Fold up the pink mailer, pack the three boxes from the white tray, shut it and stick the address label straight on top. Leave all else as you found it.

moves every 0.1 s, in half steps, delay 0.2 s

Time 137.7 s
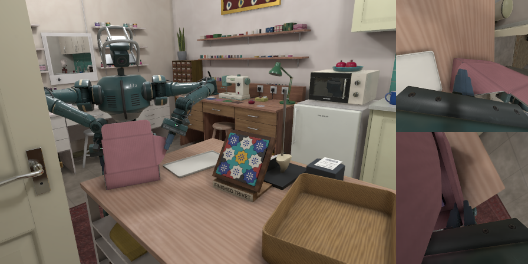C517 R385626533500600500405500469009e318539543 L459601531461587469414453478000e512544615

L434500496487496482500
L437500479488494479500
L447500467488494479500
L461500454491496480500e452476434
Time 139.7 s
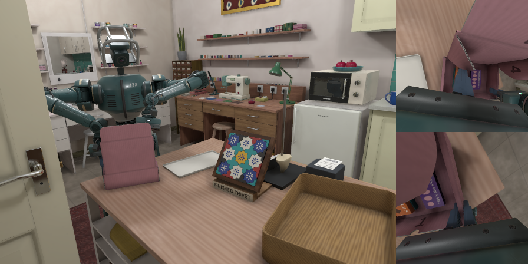C517 R385626533500600500404500471009e318539543 L437597531491588453402483488000e500533599

L479418497515566480500e474464486
L476416487515564480500
L475416485515564480500
L477420480515566480500
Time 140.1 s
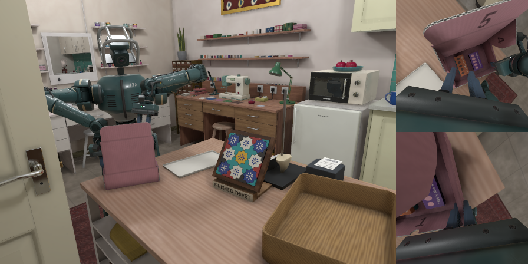C517 R385626533500600500404500470009e318539543 L433578534486595472408498539032e496523599

L479428464513566481500
L483442449513564481500
L486468433513562481500e402492442
L491490425512558483500e393504442
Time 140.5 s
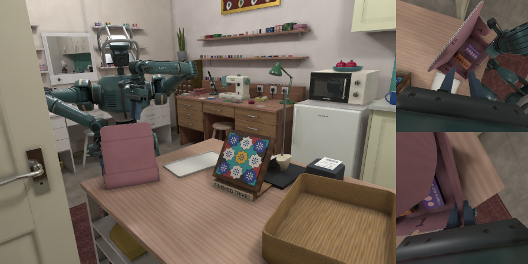C517 R385626533500600500404500470009e318539543 L428563528489599487434502575032e486519591

L495500434508546485500e404512455
L499504452506534489500e425514471
L502504472501518493500
hold
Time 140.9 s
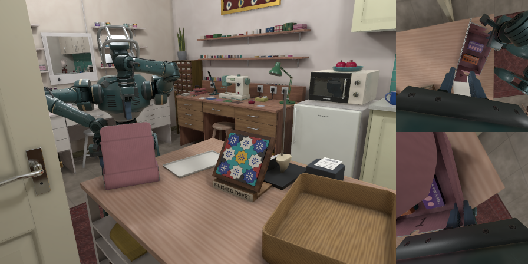C517 R385626533500600500404500470009e318539543 L426560513498600500471499596032e460520578

L503502496499500498500
L502500499500500500500
hold
L502502499
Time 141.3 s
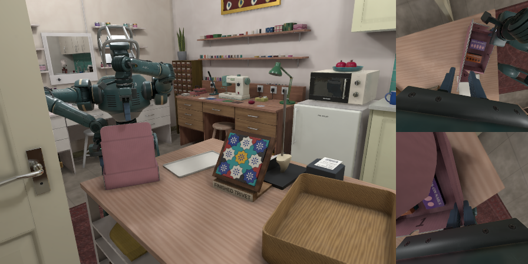C517 R385626533500600500405500470009e318539543 L426560512500600500473500596032e458521577

L501532502500498500500
L501570506503496501500
L503572505503496501500
L502550504503498501500
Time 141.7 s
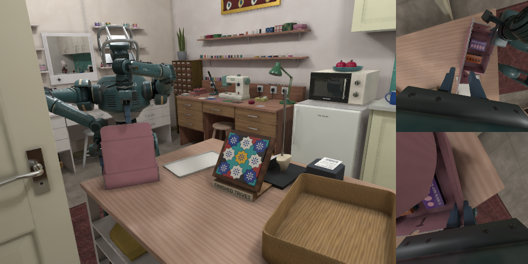C517 R385626533500600500405500470009e318539543 L426568513499600501472499596032e462524577

L499526503
hold
hold
L500500500500500500468
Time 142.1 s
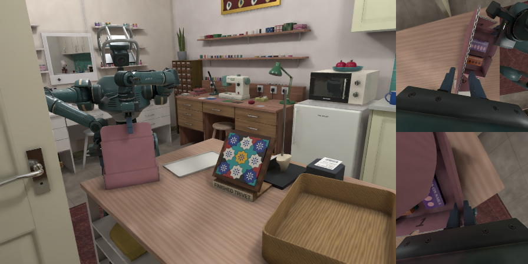C517 R385626533500600500405500470009e318539543 L427575513499600502471498596032e464528577

hold
hold
hold
hold
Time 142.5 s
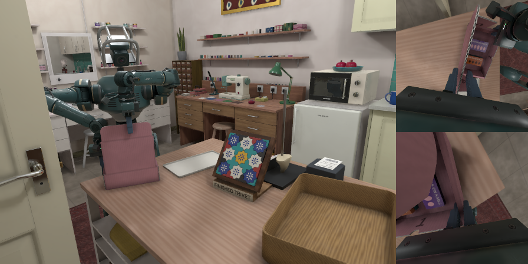C517 R385626533500600500405500470009e318539543 L427575513499600502471498596010e464528577

hold
hold
hold
L500502500485500496500e521482512
L500502500472500491500
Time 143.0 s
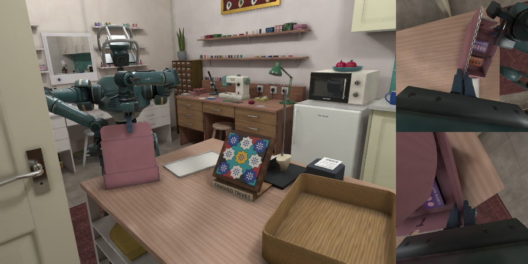C517 R385626533500600500405500470009e318539543 L427575513499600502471498596002e464528577

L501504502466500489500
L501504502466500489500
L500504500466500489500
L502506499464500490500
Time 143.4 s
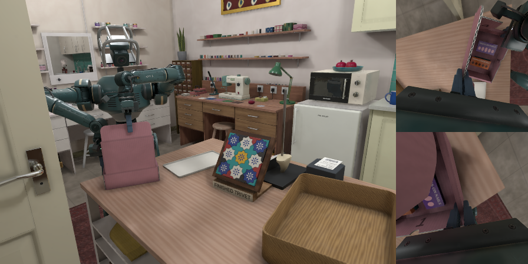C517 R385626533500600500404501470009e318539543 L426575514506598479471522593002e472522581

L502506499464500488500
L502506499464500488500e515480517
L502508499464500490500
L502508499466500489500
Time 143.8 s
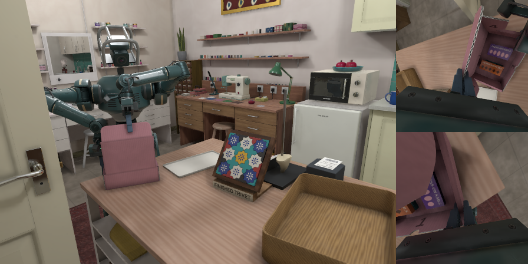C517 R385626533500600500404501471009e318539543 L426576514514588454474548584002e476518585

L503510496466500489500
L503510496466500489500
L503512496466500489500e492496497
L503512496466500489500
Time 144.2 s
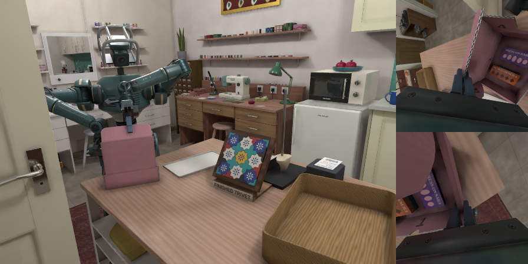C517 R385626533501600500404501471009e318539543 L426577515521571433479570568002e477517587

L503512496466500489500
L503514496466500489500
L504514494469500490500
L504514494469500490500
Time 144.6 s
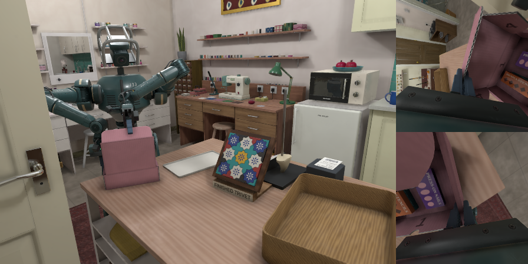C517 R385626533501600500404501471009e318539543 L426578515525551418485586549002e475517585

L504514494466500489500e475524479
L504514494466500489500e469526477
L504514494469498490500e469530477
L504514494472498491500
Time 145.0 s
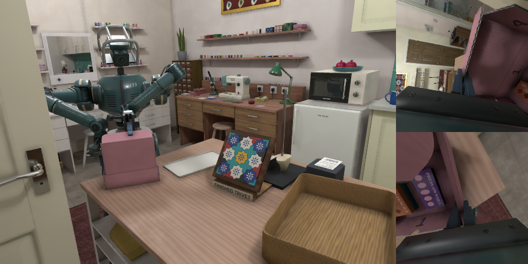C517 R385626533501600500404501471009e318539543 L426580514528525407493597524002e470521581

L504512494482498495500
L503508496
hold
hold
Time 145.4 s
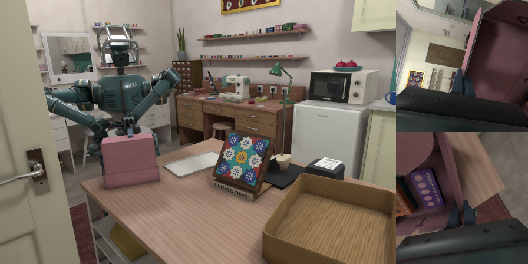C517 R385626533501600500404501471009e318539543 L426581514529507404498600506002e465527577

L499500498500500500500
hold
L501502497
L501502497
L500500500
hold
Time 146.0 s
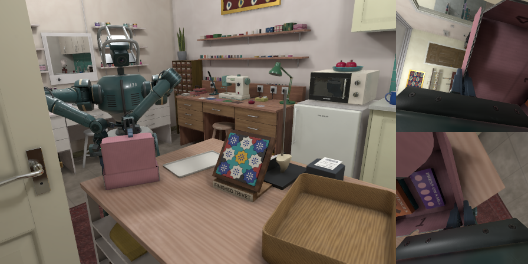C517 R385626533501600500404501471009e318539543 L426581514529507404498600506002e465527577

hold
hold
L500502496500500500540
L500502496500500500540
L501502497500500500540
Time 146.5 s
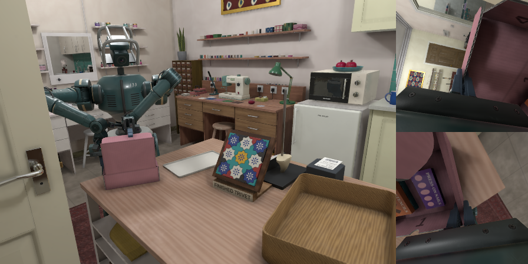C517 R385626533501600500404501471009e318539543 L426581514529507404498600507003e465527577

L500500500500500500540
L500500500500500500535
hold
hold
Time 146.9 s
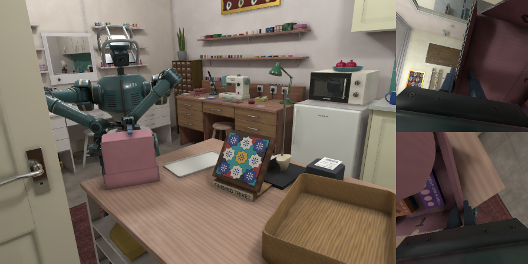C517 R385626533501600500404501471009e318539543 L426581514529507404498600507039e465527577

hold
R498506501500500500515
R498504501 L494500511505498502500
R498500501 L484496532515498504500
